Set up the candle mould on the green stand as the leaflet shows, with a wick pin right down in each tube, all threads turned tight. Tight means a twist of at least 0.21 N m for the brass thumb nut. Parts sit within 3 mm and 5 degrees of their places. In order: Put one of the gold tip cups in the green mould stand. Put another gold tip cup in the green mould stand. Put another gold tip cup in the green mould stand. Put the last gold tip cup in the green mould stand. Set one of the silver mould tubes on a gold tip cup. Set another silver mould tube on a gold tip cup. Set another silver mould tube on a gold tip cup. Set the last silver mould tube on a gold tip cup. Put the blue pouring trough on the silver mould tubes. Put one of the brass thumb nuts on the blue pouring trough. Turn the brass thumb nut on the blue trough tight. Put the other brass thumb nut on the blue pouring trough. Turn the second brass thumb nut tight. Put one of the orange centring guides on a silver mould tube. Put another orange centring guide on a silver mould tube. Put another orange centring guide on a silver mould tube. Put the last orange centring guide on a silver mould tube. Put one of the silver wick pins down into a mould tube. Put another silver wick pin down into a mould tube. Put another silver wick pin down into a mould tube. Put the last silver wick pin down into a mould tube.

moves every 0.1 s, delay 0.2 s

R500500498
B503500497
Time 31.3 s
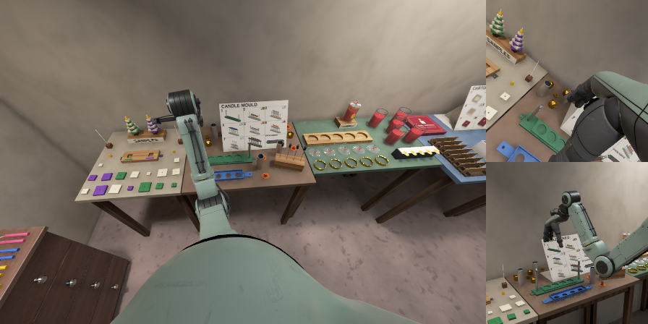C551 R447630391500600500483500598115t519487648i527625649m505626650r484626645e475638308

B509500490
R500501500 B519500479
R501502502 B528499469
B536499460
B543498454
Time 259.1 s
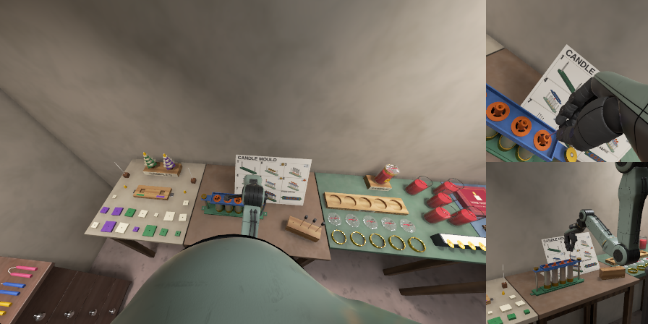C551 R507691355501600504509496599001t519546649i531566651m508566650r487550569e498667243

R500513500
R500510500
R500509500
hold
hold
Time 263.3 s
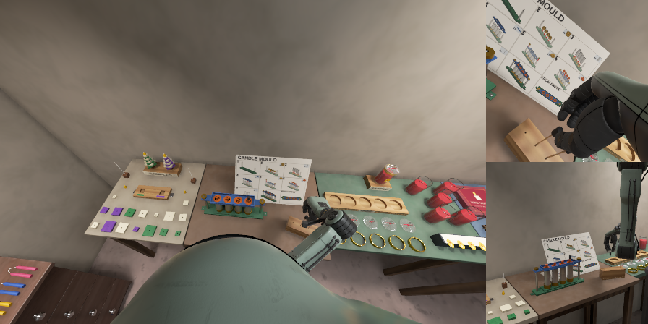C551 R576698332500600500509500600017t519538649i531575650m508574650r487548580e511666254

R500510500t500505500i500494500m500496500
R500505500t500505500i500494500m500495500
R500502500t500504500i500494500m500495500
Rt500504500i500494500m500495500
Rt500501499i500498499m500500499
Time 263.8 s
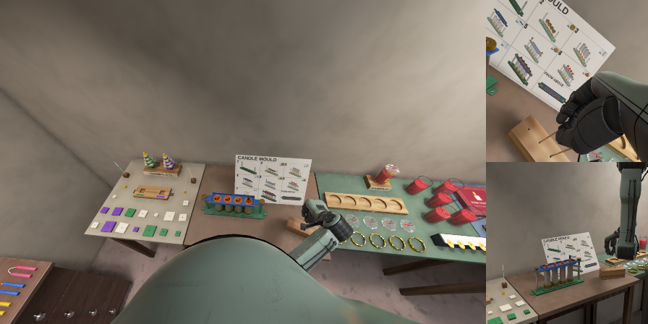C551 R577704331500600500509500600006t519544649i531567651m508569650r487548580e510666253

Rt501505498i499498499m500499499r500500499
Rt501507497r500500496
Rt501507498i499498499m500497499
Ri499497499r500500496
Rt500505499r500500497
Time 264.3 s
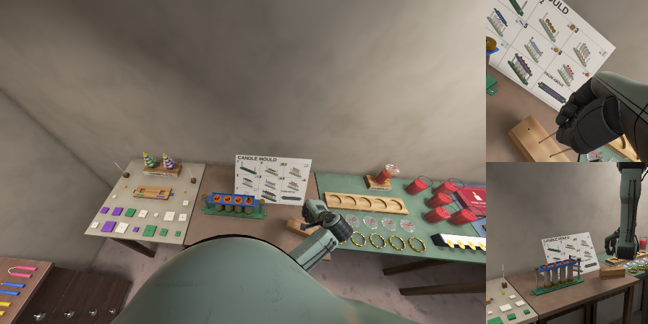C551 R577704331500600500509500600004t520545648i531566650m508569650r487548577e510666253

Rr500500497
Rr500501497
hold
R500498500r500501497
R500491500
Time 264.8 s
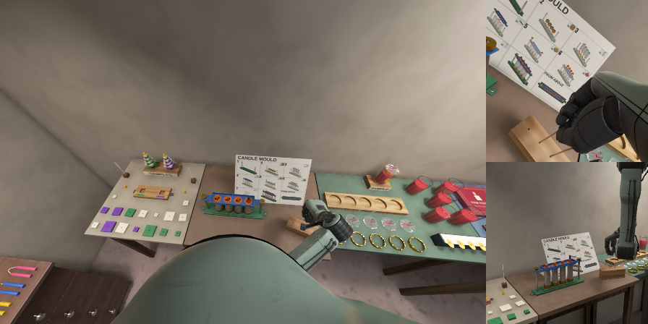C551 R577704331500600500509500600003t519545648i530566650m508568650r487549572e510666253

R500482500
R500473500r500502499
R500467500
R499465501
R497463504
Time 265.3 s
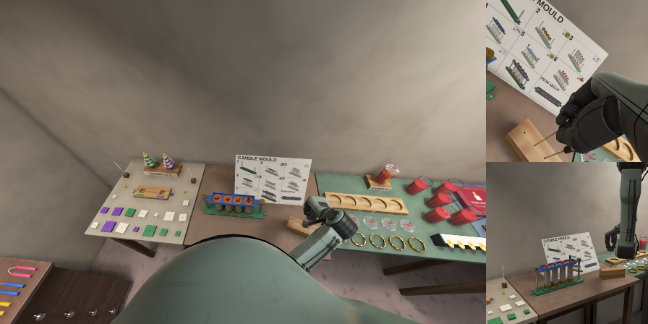C551 R577694331501600501509499600003t519545648i530566650m508568650r487551569e511666254

R491460513
R484459522499499501500
R480460528
R478463531500499500500
R475466533
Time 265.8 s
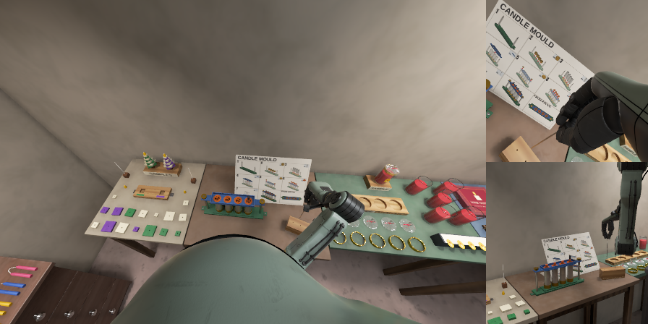C551 R570671340500600500509500600003t519545648i530566650m508568650r487551569e519663264

R474468535501498501500
R473472537501498501500
R472477538501498500500
R469485539501498500500
R465492537501498500500
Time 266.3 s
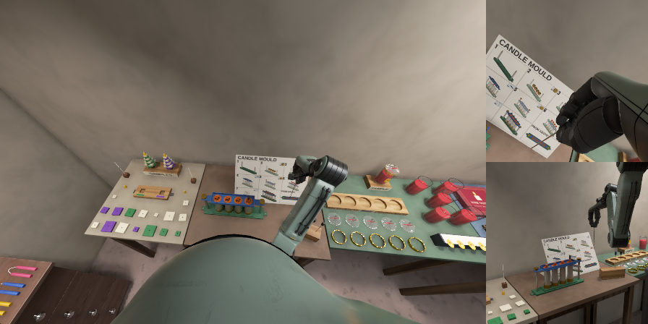C551 R556655360500600500506500600003t519545648i530566650m508568650r487551569e523658279

R457497524501497500500
R451499510501497500500
R448500497501498501500
R448499488501498501500
R449500484501498500500
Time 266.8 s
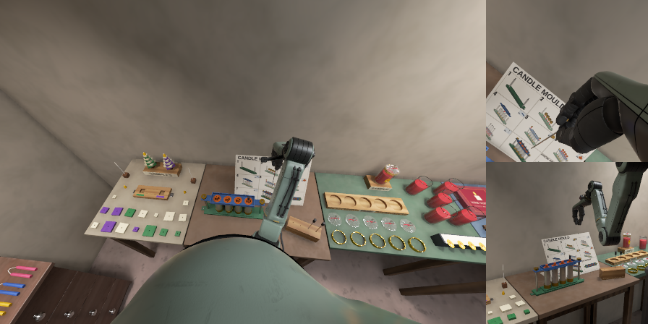C551 R532652370500600501502499600003t519545648i530566650m508568650r487551569e514658284

R450501482501498500500
R450502482500497501500
R451504483500497501500
R456507485
R464511487500499501500
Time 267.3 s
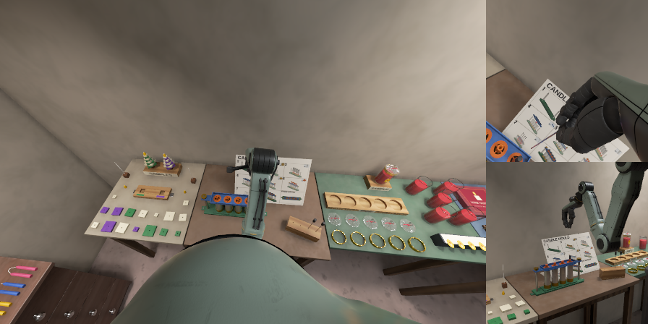C551 R504653361501600503497497600003t519545648i530566650m508568650r487551569e502662274

R479514492
R492514496
R499509499
hold
R500500501
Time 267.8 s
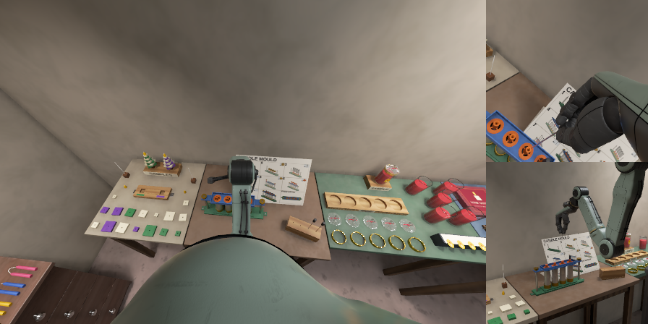C551 R493659357500600503497497600003t519545648i530566650m508568650r487551569e498665266

hold
hold
hold
R500504500
R500508501
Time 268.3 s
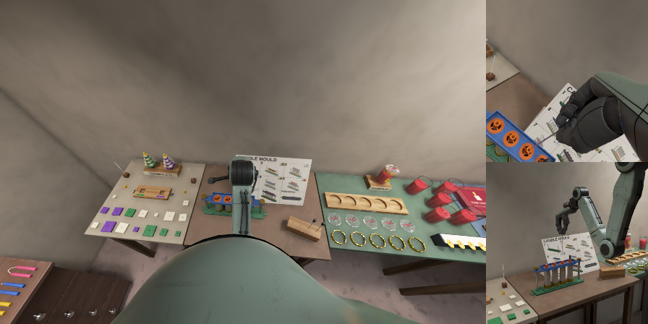C551 R493659357500600503497497600003t519545648i530566650m508568650r487551569e498665266

R500509501
R500509500
R500508500
R500507500
R500504500
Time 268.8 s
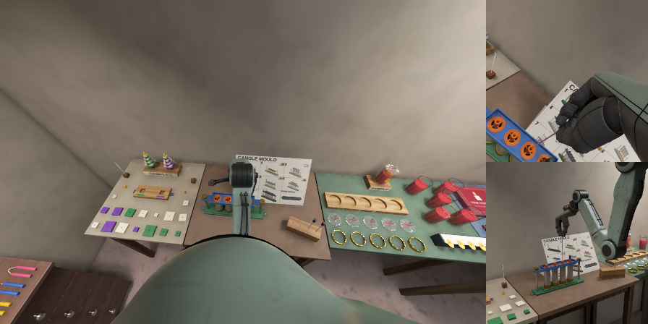C551 R493664357500600503497497600003t519545648i530566650m508568650r487551569e498665262

hold
hold
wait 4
R500506500
R500512500499500501500
R500516500
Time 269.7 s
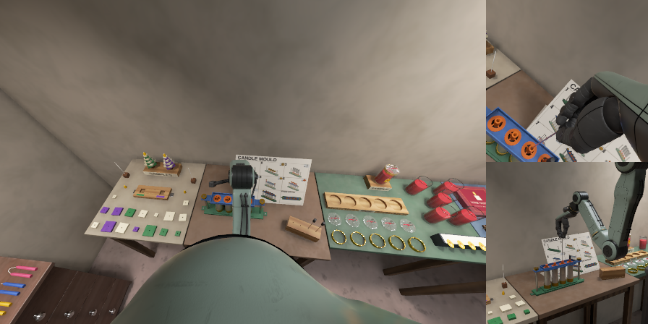C551 R493665357500600503497497600003t519545648i530566650m508568650r487551569e498666261

R501520500
R501529500
R500537499
R500541499
R500541500
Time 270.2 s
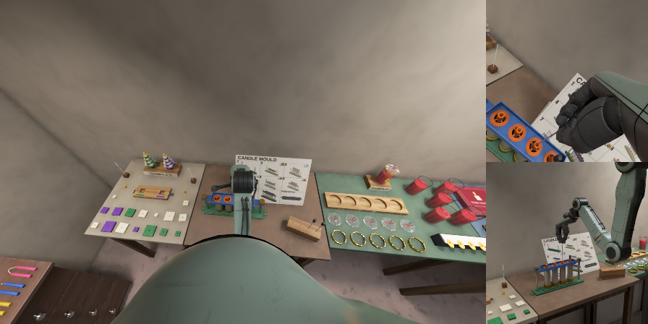C551 R493676357499600502496498600003t519545648i530566650m508568650r487551569e498666255

R500536500
R500530500
R500521500
R500515499
R500511499
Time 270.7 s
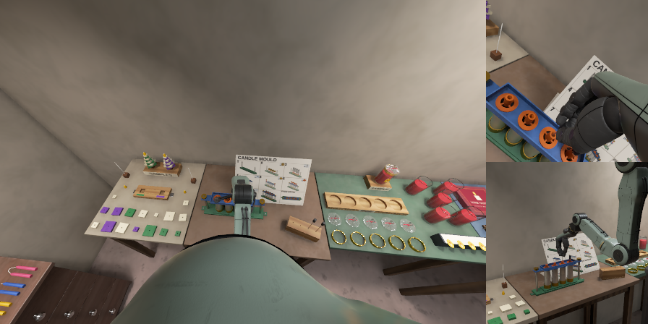C551 R493697357499600501497499600003t519545648i530566650m508568650r487551569e498667244

R500509500
R500506501
R500502500
hold
hold
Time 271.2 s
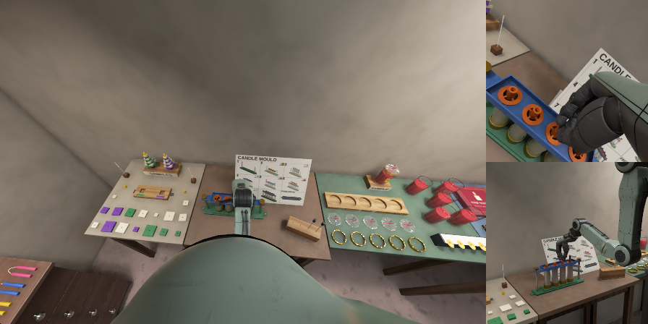C551 R493702357499600502497498600003t519545648i530566650m508568649r487551569e498667243

R500500500t500504499i500498499
Rt500501500i500499500m500499500
Rt500499500i500501500m500501500
hold
Rt500499500i500501500m500501500
Rt500499500i500502500m500501500
Rt500497500i500504500m500504500
Rt500494500i500508500m500507500r500499503
Rt500496500i500506500m500505500r500498506
Rm500502500r500498508
